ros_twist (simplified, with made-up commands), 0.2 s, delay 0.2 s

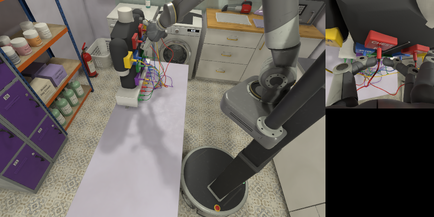R 703 239 399, 64 23 -73, 66 -64 38, 13, tips 0 -19 158, 30 124 158, 0 17 160, -30 124 157. Base. Camera -99 689 887, 51 -39 -76, -58 -81 3

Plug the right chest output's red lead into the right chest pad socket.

twist: {linear: {x: 0.000, y: 0.000, z: 0.000}, angular: {x: 0.00, y: 0.00, z: 0.00}}
gripper: {position: 0.005}
thumb: {thumb_x: 0.000, thumb_y: 0.022, thumb_z: 0.000}
index: {index_x: 0.000, index_y: 0.000, index_z: 0.000}
middle: {middle_x: 0.000, middle_y: -0.023, middle_z: 0.000}
ring: {ring_x: 0.000, ring_y: 0.000, ring_z: 0.000}
cmd_vel: {linear: {x: 0.000, y: 0.000}, angular: {z: 0.00}}
